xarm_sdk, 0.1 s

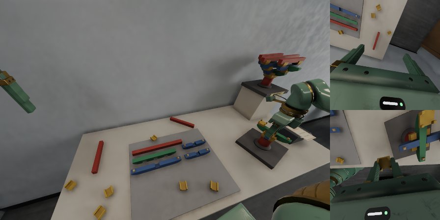R 257 -604 210, 0 1 -100, 5 -100 -1, 31. L 471 249 440, 0 0 -100, 0 100 0, 110. Base. Head -23 38. Camera 141 -34 600, 73 -31 -62, -39 -92 0
right.set_servo_cartesian([256.5, -603.7, 210.0, -179.4, -0.2, 3.1])
right.set_gripper_position(241)
left.set_servo_cartesian([470.5, 249.3, 439.8, -179.9, -0.2, -179.9])
left.set_gripper_position(850)
base.move(0.0, 0.0, 0.0)
head.move(-22.9, 37.9)

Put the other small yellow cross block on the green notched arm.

right.set_servo_cartesian([237.8, -654.7, 202.2, -180.0, -0.1, 5.6])
right.set_gripper_position(0)
left.set_servo_cartesian([470.7, 249.5, 439.7, -180.0, -0.2, -179.9])
